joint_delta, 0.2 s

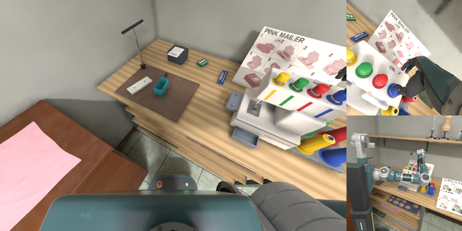R joints 127 101 -92 104 75 -91 24, 386 -536 291, -1 0 -100, 90 -43 -1, 46, tips 15 17 123, 24 78 126, 6 78 126, -10 40 66, -22 39 60. Torso joints 634. Base. Head 0 59. Camera 116 -1 541, 52 0 -85, 0 -100 0

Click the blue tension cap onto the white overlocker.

R500503512508496496501503t500497501i500500500m500500500r500500499l500500500 T499 B500500500
